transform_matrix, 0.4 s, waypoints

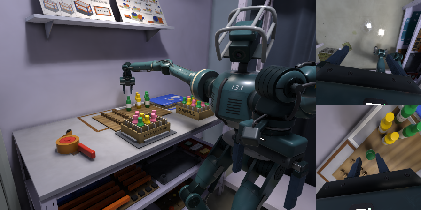R 309 -804 165, -8 -29 -95, -96 27 0, 42. L 426 406 239, 0 0 -100, 0 -100 0, 110. Base. Camera 774 610 512, -44 -85 -29, -89 46 0
right matrix: -0.254 -0.964 -0.077 0.309 -0.919 0.266 -0.290 -0.804 0.300 -0.003 -0.954 0.165; gripper: 0.042
left matrix: 1.000 0.001 0.001 0.426 0.001 -1.000 0.000 0.406 0.001 0.000 -1.000 0.239; gripper: 0.110
base: 0.000 0.000 0.000

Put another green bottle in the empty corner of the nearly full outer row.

right matrix: -0.252 -0.964 -0.084 0.303 -0.918 0.266 -0.294 -0.806 0.305 0.003 -0.952 0.122
